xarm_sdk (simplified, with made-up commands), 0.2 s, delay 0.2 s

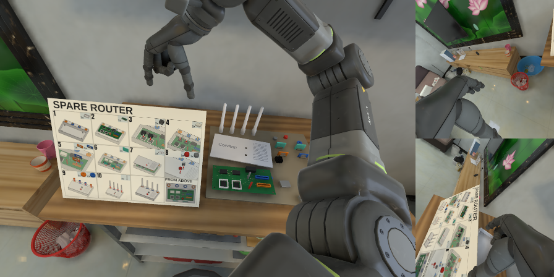R 426 -215 344, 0 0 -100, 90 44 0, 64, tips 15 -7 124, 16 100 125, 6 44 75, -10 40 67, -21 39 60. L 297 419 326, 0 0 -100, -98 -17 0, 96, tips 15 12 123, 21 -106 124, 4 -106 125, -13 -107 122, -28 -104 102. Base. Head -39 40. Camera 111 -52 532, 52 -49 -70, -63 -77 7
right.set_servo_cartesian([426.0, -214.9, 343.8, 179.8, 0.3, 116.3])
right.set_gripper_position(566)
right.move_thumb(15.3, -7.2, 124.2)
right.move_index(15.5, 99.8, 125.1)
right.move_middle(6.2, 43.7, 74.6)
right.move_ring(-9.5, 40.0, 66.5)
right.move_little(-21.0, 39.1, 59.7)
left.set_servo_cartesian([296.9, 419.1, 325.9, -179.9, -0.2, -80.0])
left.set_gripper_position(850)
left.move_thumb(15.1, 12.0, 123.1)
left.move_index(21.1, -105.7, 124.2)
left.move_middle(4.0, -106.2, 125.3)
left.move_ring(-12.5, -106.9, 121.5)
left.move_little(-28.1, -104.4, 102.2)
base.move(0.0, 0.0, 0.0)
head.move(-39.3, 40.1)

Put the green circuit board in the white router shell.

right.set_servo_cartesian([396.8, -325.5, 331.7, 179.8, 0.3, 125.7])
right.set_gripper_position(329)
right.move_thumb(15.4, 12.1, 124.7)
right.move_index(15.5, 79.2, 125.5)
right.move_middle(6.2, 44.0, 74.0)
right.move_ring(-9.6, 40.1, 66.3)
right.move_little(-20.7, 39.2, 59.2)
left.set_servo_cartesian([296.7, 417.5, 326.6, -179.8, -0.1, -80.0])
